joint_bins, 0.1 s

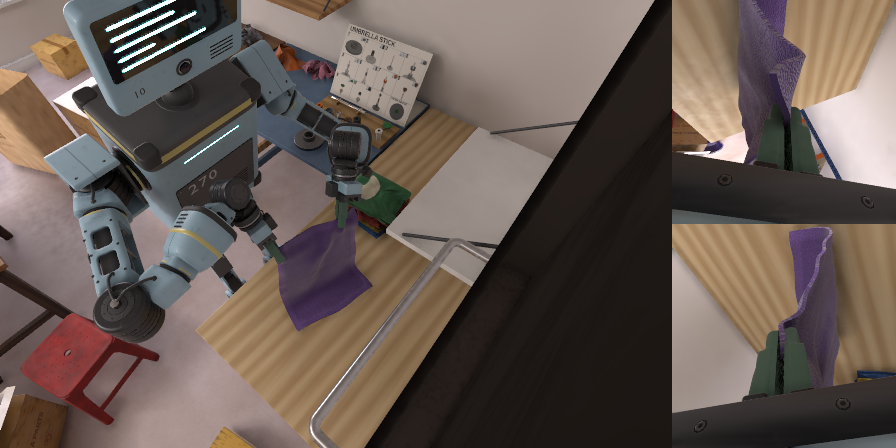R joints 101 27 -85 134 -121 99 27, 388 -65 1042, 50 5 -87, -84 27 -47, 3. L joints 56 31 -29 125 -117 98 -53, 442 118 1039, 29 -49 -82, 85 -26 45, 3. Torso joints 480. Base. Camera 835 -320 1854, -40 42 -81, 76 64 -4

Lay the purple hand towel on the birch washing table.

125 127 127 129 127 128 131 12 124 130 128 130 129 128 129 0 128 128 128 128
